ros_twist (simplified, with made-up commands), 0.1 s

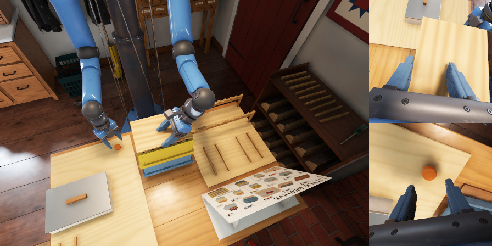R 424 -220 82, 18 10 -98, -50 87 0, 54. L 589 -6 286, -1 -67 -74, -100 2 0, 60. Base. Camera 945 -75 921, -51 22 -83, 35 94 4

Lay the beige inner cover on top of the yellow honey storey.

right_twist: {linear: {x: 0.000, y: 0.000, z: 0.000}, angular: {x: 0.00, y: 0.00, z: 0.00}}
right_gripper: {position: 0.054}
left_twist: {linear: {x: 0.003, y: 0.000, z: -0.021}, angular: {x: 0.00, y: -0.01, z: -0.05}}
left_gripper: {position: 0.050}
cmd_vel: {linear: {x: 0.000, y: 0.000}, angular: {z: 0.00}}
